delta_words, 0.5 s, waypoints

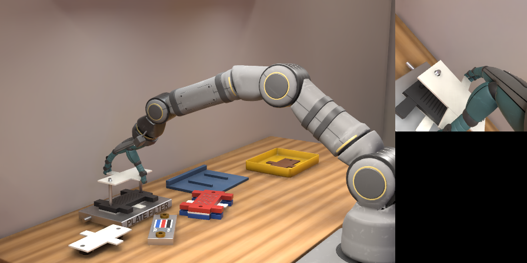R -180 441 1450, -1 100 4, -84 -3 55, 81, tips 13 -19 98, 18 99 98, 4 98 100. Base. Camera 1337, 0 22 98, 100 0 0

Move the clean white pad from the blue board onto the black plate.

R down 10 tipaway 0t500505502i500497501m500495501 B500500500
